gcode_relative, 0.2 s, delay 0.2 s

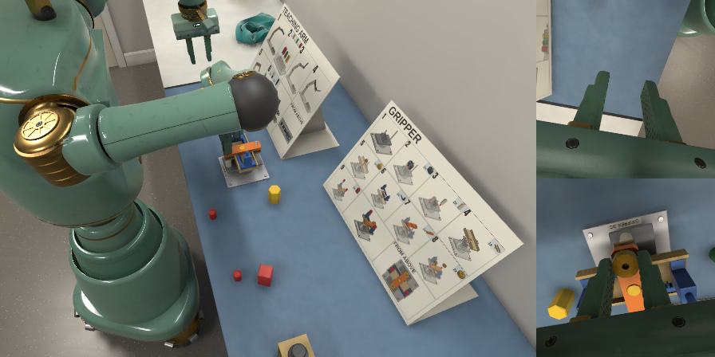R 382 -28 109, -1 -1 -100, 1 100 -1, 25. L 373 174 259, 0 1 -100, -100 0 0, 33. Base. Camera 260 -754 847, 20 61 -77, 95 -31 0

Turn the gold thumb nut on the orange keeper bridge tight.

T1 G91 G1 X0.0 Y0.0 Z0.0 A-0.1 B0.0 C-24.5 S20.0
